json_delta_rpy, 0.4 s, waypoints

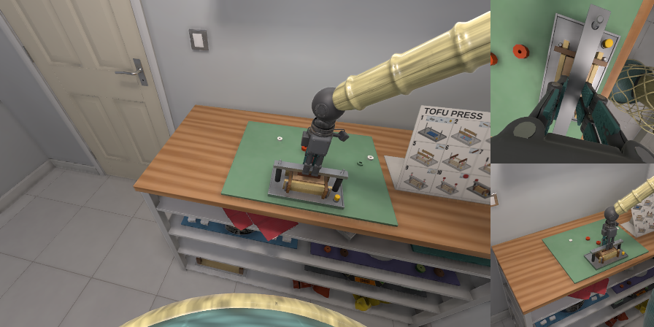R 663 -191 116, 0 0 -100, -98 18 0, 26. Base. Camera 132 3 640, 71 3 -70, 5 -100 0

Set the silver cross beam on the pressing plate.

{"arm": {"position": {"x": -0.7, "y": -0.3, "z": -5.5}, "grip": 0.00}, "base": {"forward": -0.1, "left": 0.0, "turn_left": 0.0}}
